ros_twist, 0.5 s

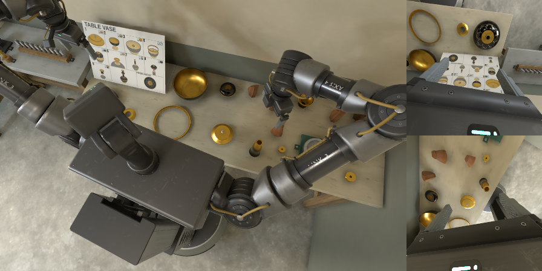R 425 -246 315, 0 0 -100, -74 -67 0, 110. L 348 497 387, 0 0 -100, 0 100 0, 110. Base. Camera -14 -215 1098, 30 19 -93, 41 -91 -5

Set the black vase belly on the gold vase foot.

right_twist: {linear: {x: -0.003, y: -0.210, z: -0.106}, angular: {x: 0.00, y: 0.00, z: -0.54}}
right_gripper: {position: 0.110}
left_twist: {linear: {x: 0.000, y: 0.000, z: 0.000}, angular: {x: 0.00, y: 0.00, z: 0.00}}
left_gripper: {position: 0.110}
cmd_vel: {linear: {x: 0.000, y: 0.000}, angular: {z: 0.000}}
